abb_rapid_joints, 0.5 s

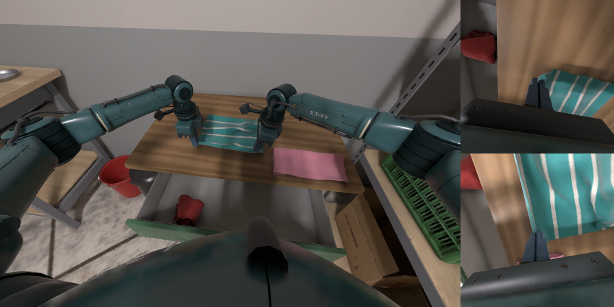R joints 80 15 -89 70 -94 73 -37, 552 -18 856, 6 21 -98, 100 1 7, 2. L joints 71 37 -74 81 74 -87 -48, 545 206 858, 6 -5 -100, 100 1 6, 2. Torso joints 366. Base. Camera 108 12 1294, 67 10 -73, 15 -99 0
T_ROB_R: MoveAbsJ [80.0,15.4,-89.2,69.6,-94.4,73.1,-37.4], vmax, fine, tool0;
T_ROB_R: g_MoveTo 1.8;
T_ROB_L: MoveAbsJ [70.7,37.4,-73.8,81.4,74.3,-87.1,-48.0], vmax, fine, tool0;
T_ROB_L: g_MoveTo 1.9;
Set_torso [366.4];
Set_base [0.0,0.0,0.0];

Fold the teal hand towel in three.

T_ROB_R: MoveAbsJ [91.6,20.6,-85.3,85.5,-95.9,78.6,-26.7], vmax, fine, tool0;
T_ROB_R: g_MoveTo 0.3;
T_ROB_L: MoveAbsJ [80.5,44.6,-68.8,97.0,76.3,-93.3,-41.0], vmax, fine, tool0;
T_ROB_L: g_MoveTo 0.0;
Set_base [-0.1,0.0,0.0];
